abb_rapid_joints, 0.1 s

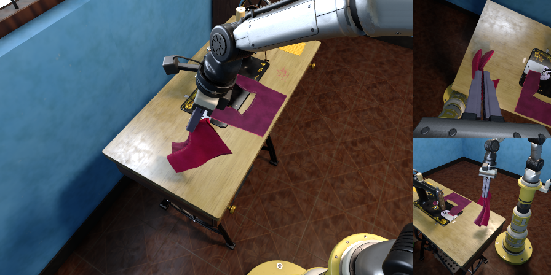R joints 14 15 8 104 16 37 137, 458 -73 980, 32 10 -94, 30 -95 0, 3. Camera 227 237 1464, 31 -50 -81, -86 -51 -1
MoveAbsJ [14.1,15.0,7.6,104.5,16.2,37.4,136.9], vmax, fine, tool0;
g_MoveTo 2.8;

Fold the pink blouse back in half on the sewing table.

MoveAbsJ [14.2,15.1,7.6,104.4,16.3,37.4,136.7], vmax, fine, tool0;
g_MoveTo 5.3;
